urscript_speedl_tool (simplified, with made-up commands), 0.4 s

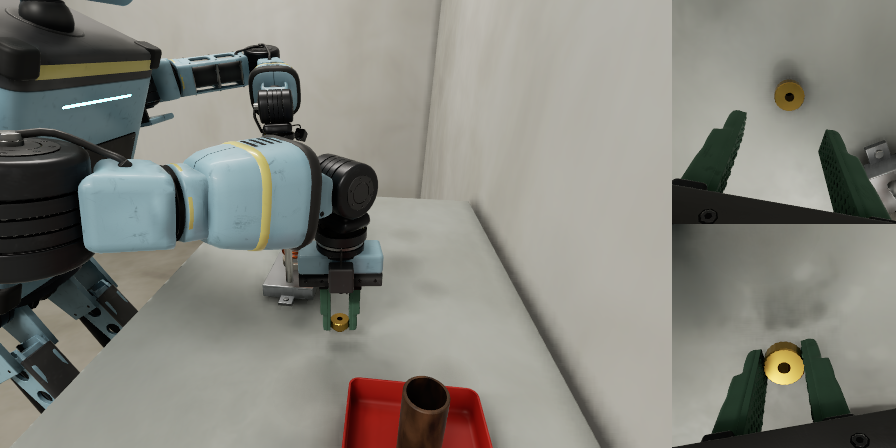R 9 363 452, 1 100 0, 100 -1 2, 26. L -120 321 842, 3 100 1, 72 -2 -69, 55. Base. Camera 1251, 0 42 91, 100 -1 0

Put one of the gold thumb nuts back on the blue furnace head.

right: speedl(in_tool([0.000, 0.001, -0.039, 0.00, 0.00, 0.00]), a=5)
right: rq_move(255)
left: speedl(in_tool([0.026, 0.005, 0.033, 0.06, -0.05, -0.09]), a=5)
left: rq_move(128)
set_base([0.000, 0.000, 0.000])
